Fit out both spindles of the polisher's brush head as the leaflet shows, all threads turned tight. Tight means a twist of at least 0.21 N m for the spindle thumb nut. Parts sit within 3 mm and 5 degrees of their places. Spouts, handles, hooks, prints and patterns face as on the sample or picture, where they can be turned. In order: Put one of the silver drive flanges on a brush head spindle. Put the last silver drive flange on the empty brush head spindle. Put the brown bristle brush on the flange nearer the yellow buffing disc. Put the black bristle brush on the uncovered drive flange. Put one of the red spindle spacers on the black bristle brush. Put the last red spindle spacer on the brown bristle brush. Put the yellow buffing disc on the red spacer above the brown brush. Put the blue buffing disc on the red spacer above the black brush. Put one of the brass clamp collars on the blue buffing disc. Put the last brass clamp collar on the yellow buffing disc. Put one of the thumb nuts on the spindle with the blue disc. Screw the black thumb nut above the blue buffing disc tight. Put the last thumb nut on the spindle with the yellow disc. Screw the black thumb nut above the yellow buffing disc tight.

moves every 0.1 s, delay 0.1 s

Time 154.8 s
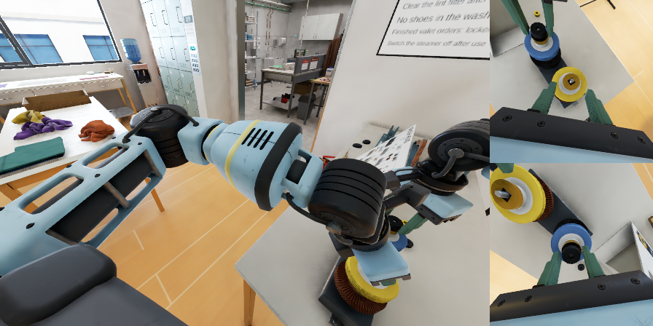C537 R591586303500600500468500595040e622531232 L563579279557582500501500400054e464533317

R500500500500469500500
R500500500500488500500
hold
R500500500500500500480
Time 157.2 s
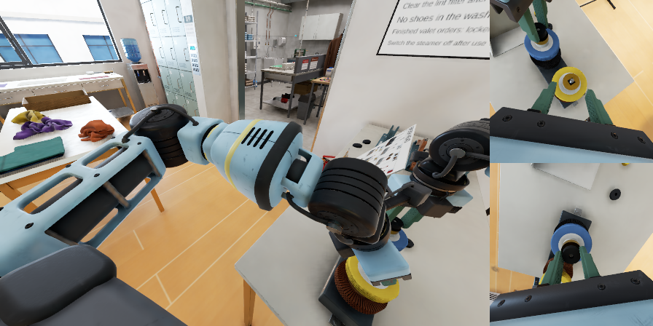C537 R591586303500600501595500470030e622527232 L563578279557582500501500400054e464532317

R500500501501553501500
R500500501501553501500
R500500501501553501500e499494499
R500500501501553501500
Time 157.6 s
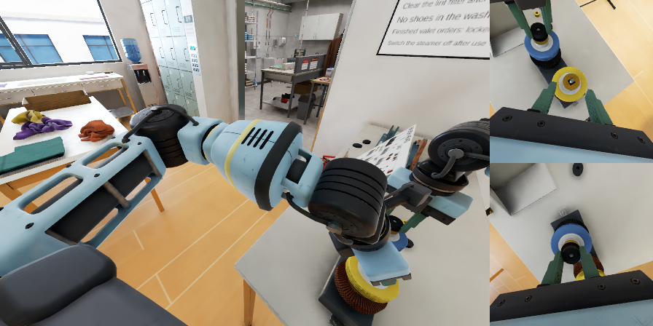C537 R591586303501600500546500411030e621526232 L563578279557582500501500400054e464533317

R500500501502553501500
R500500501502553500500
R500500500501553500500e498492499
R500500500501549500500
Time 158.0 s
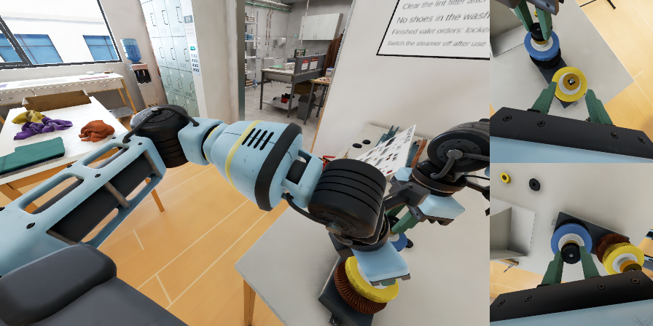C537 R591586303501600500470501405030e621524232 L563579279557582500501500400054e464533317

R500500500501531500500
R500500500501512500500
hold
hold
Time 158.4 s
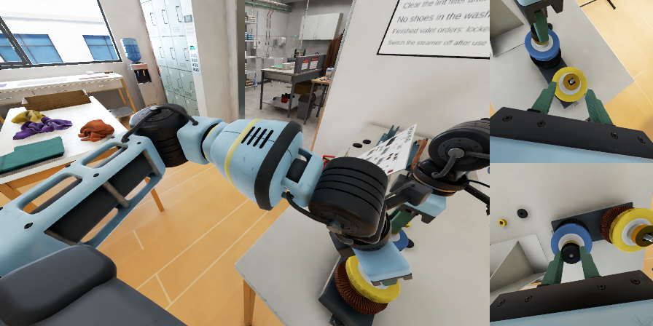C537 R591586303501600501429501429030e620521232 L563578279557582501501500400054e464532317

R500500500500500500510
R500500500500500500509
hold
hold
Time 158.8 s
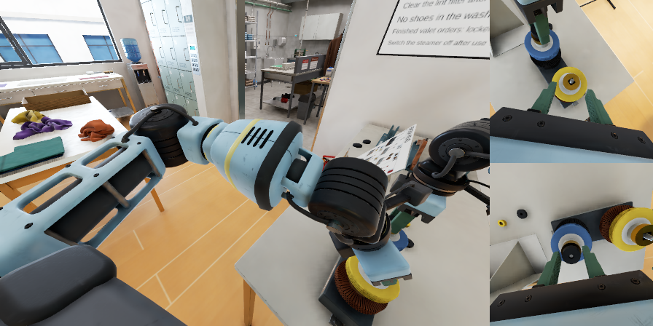C537 R591586303500600501429501430039e620521232 L563578279557582500501500400054e464532317

R500500500500496499500
R500500500500478499500
R500500500500458500500
R500500500500449500500
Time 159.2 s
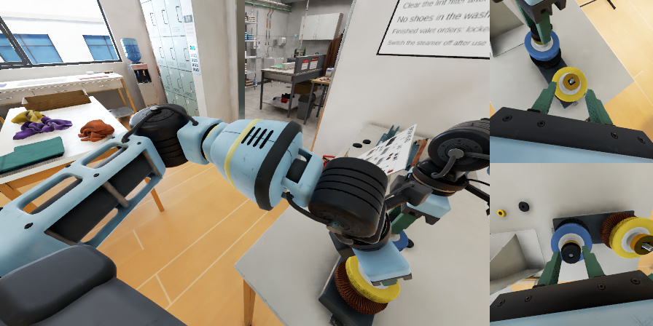C537 R591586303501600501446501416039e621522232 L563578279557582500501500400054e464532317

R501500500500448499500e501503500
R500500500500447499500
R500500500499447499500
R500500500499447499500
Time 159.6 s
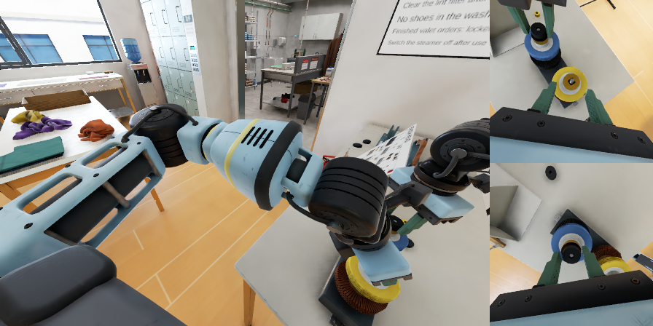C537 R591585303500600501522501402039e621524231 L563578279557582500501500400054e464532317

R500500500500447499500
R500500500500447499500e501503500
R500500500500447499500
R500500500499447500500
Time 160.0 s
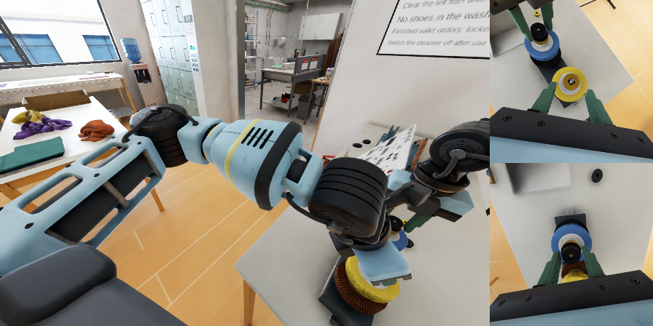C537 R591586303500600501584500446039e622527232 L563578279557582501501500400054e464533317

R500502500499448500500
R500500501500447499500e500502501
R500500500500447499500
R500500499500447499500
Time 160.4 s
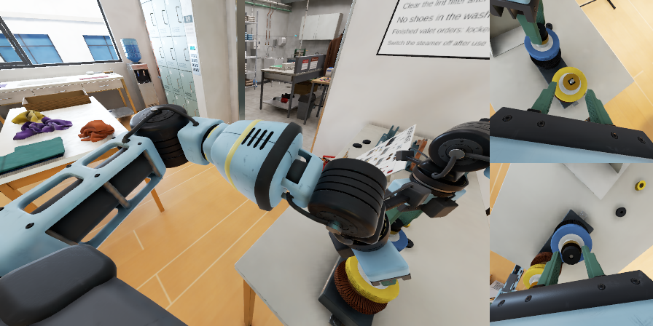C537 R591586303500600501598500521039e622528232 L563578279557582500501500400054e464532317

R500500500500447499500
R500500500499447499500e500501500
R500500500499448500500
R500500500499447500500
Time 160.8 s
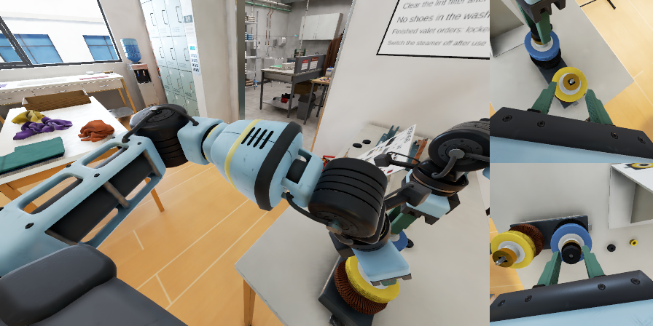C537 R591586303500600500554500584039e622530232 L563578279557582501501500400054e464532317

R500500500500447499500
R500500500500447499500e500500500
R500500500500447499500
R500500500499447499500
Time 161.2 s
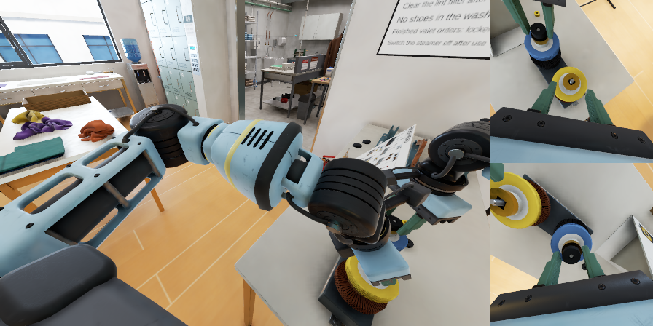C537 R591586303500600500479500598039e622531232 L563578279557582500501500400054e464533317

R500500500499451499500
R500500500500469500500
R500500500500489500500
hold
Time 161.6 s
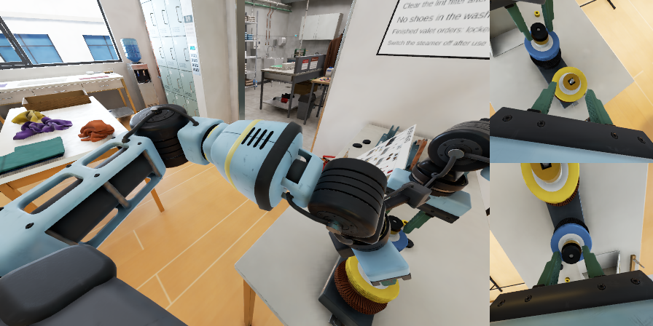C537 R591586303501600500429500571039e623532232 L563578279557582500501500400054e464532317

R500500500500500500480
hold
R500500500
hold
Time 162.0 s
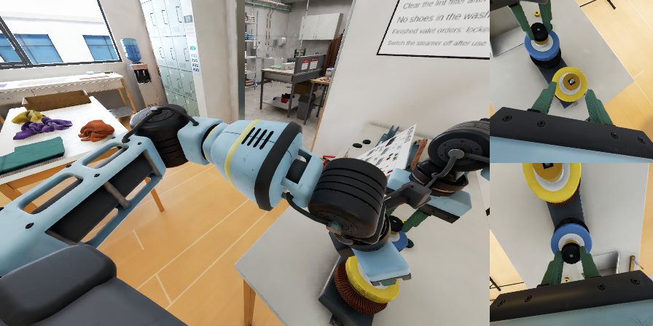C537 R591586303501600500429500570030e623532232 L563578279557582500501500400054e464533317

R500500500500504500500
R500500500500522500500
R500500500500542501500e499497501
R500500500500551501500
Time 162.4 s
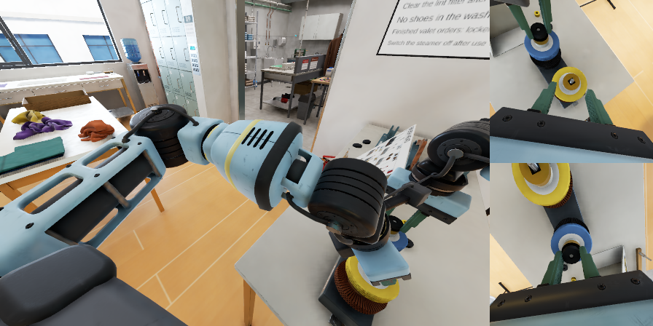C537 R591586303501600500446500584030e622532233 L563578279557582500501500400054e464533317

R500500500501553501500
R500500500501553501500e500495499
R500500500501553501500
R500500500501553500500
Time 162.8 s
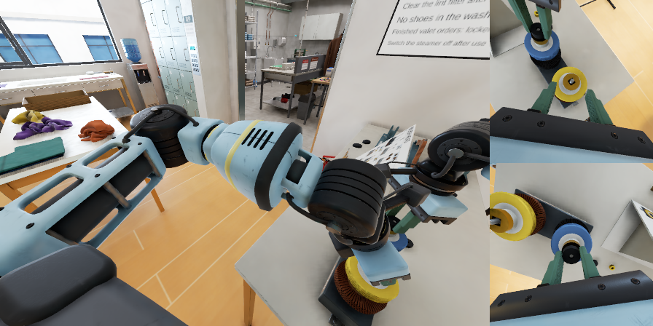C537 R591586303500600500521500598030e622531232 L563579279557582500501500400054e464533317

R500500500501553500500
R500500500501553500500
R500500500501553501500e500494499
R500500501501553501500
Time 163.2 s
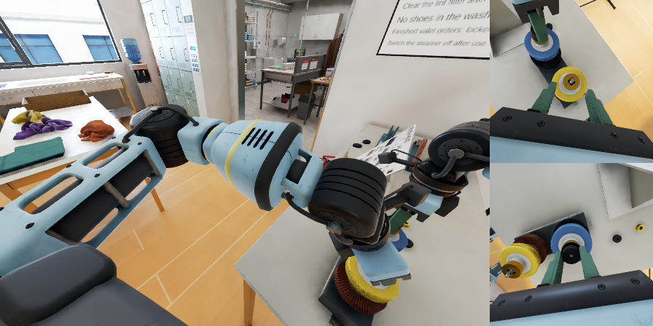C537 R591586303500600500578500562030e622530232 L563578279557582500501500400054e464533317

R500500500501554501500
R500500501500554501500
R500500501500553501500
R500500501501553501500e498494500
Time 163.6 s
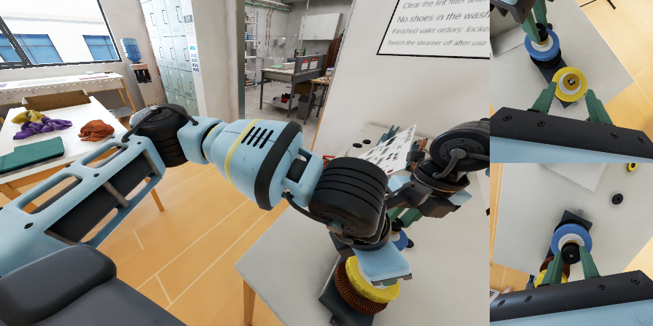C537 R591586303500600500598500478030e622528232 L563578279557582501501500400054e464532317

R500500501501553501500
R500500501501553501500
R500500501501553501500
R500500501501553501500
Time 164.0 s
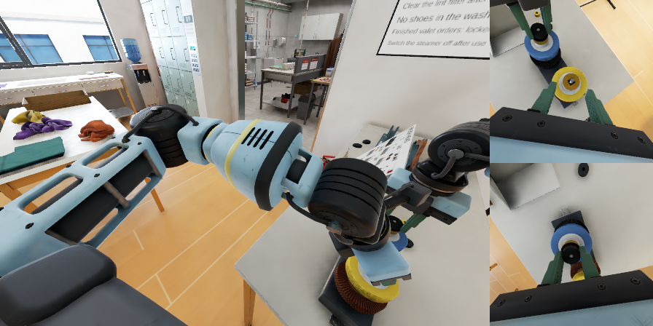C537 R591586303500600500554500416030e622526232 L563578279557582500501500400054e464532317

R500500501501551501500e499494499
R500500501501540500500
R500500501501528500500
R500500501501521500500
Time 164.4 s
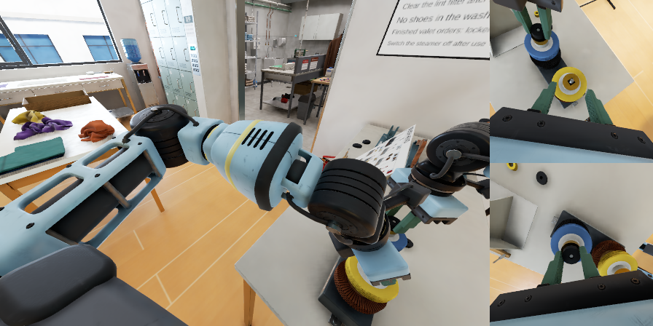C537 R591586303501600500491500400030e621524232 L563579279557582500501500400054e464533317

R500500501501519500500
R500500501501512500500
R500500501501505500500
hold
